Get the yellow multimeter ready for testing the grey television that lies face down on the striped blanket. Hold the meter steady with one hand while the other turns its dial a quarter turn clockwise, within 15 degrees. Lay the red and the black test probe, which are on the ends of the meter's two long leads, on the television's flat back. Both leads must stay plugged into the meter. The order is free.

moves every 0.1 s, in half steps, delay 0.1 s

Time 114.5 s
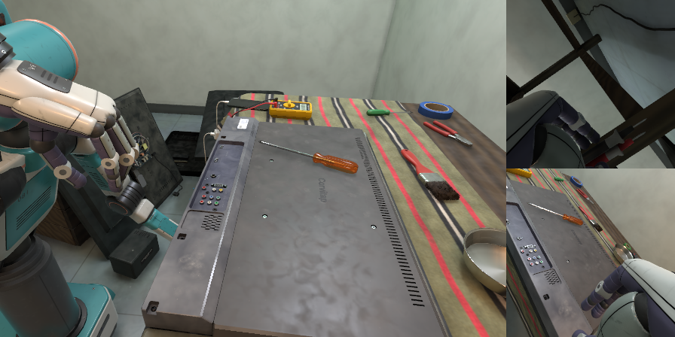C534 R455551325500600500594500535024t515528622i521567623m504568623r487568619l473569608e419564263 L483736499516512598401500516023t515472622i521435623m504432623r487432619l473433608e397666455

Lt500496500m500505500r500505500l500504500
Lt500495500m500505500r500505500l500504500
Lt500495500i500503499m500505500r500505500l500503500
Lt500495500i500504499m500505500r500505500l500504500
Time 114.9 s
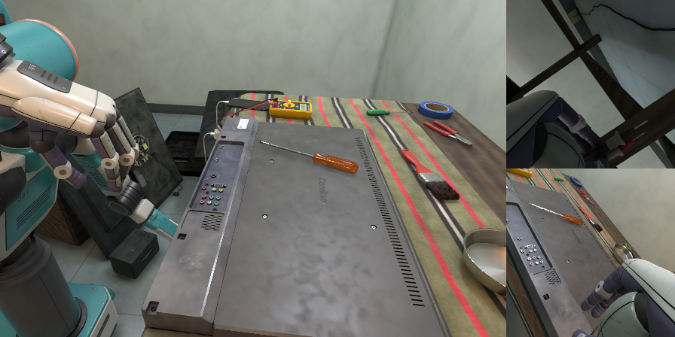C534 R455551325500600500594500535024t515528622i521567623m504568623r487568619l473569608e419564263 L483736499516512598401500516012t515467622i521441622m504439623r487438619l472438608e397666455

Lt500495500m500505500r500505500l500504500
Lt500500499i500494501m500505500r500505500l500504500
Lt500500499m500505500r500505500l500504499
Lt500498499i500498501m500499500r500503500l500502500
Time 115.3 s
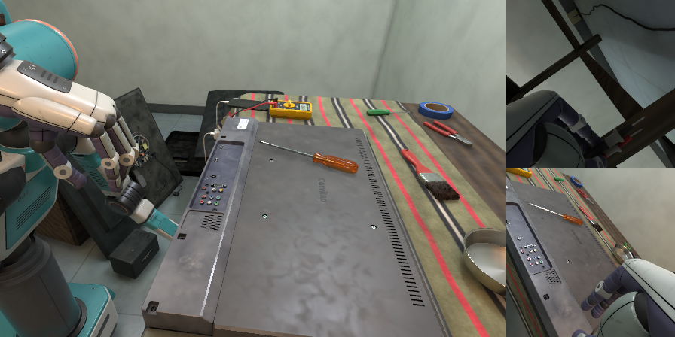C534 R455551325500600500594500535024t515528622i521567623m504568623r487568619l473569608e419564263 L483736499516512598401500516008t515465622i521440622m504444623r487444620l472443608e397666455

Lt501489497i500505499m500500499
Lt502481493i499510498m500502498
Lt502478490i499512497m501506497
Lt502481491r501504498
